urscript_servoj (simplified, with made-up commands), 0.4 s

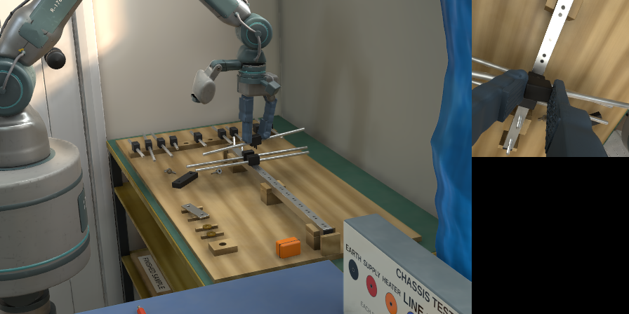R joints 3 35 101 -2 49 -104, 566 -33 138, -8 -2 -100, -97 -22 9, 26. Torso joints 147. Base. Camera 177 -1748 707, 19 92 -33, 97 -22 -5
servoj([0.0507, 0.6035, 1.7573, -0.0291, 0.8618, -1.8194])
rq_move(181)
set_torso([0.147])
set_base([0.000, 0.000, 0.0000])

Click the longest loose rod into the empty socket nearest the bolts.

servoj([0.0889, 0.6555, 1.7540, -0.0328, 0.8152, -1.7628])
rq_move(208)
